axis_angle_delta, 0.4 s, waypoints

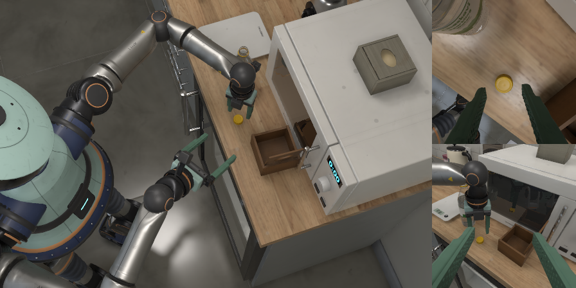R 413 246 1199, 22 88 -42, 97 -24 1, 80. L 382 470 967, 0 1 -100, 100 3 0, 49. Camera 629 -235 2507, -16 35 -92, 90 43 1

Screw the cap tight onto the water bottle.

right position: 0.0 0.0 0.0
left position: 0.0 -0.5 -4.2; rotation: 0.35 -0.45 -0.82 0.1
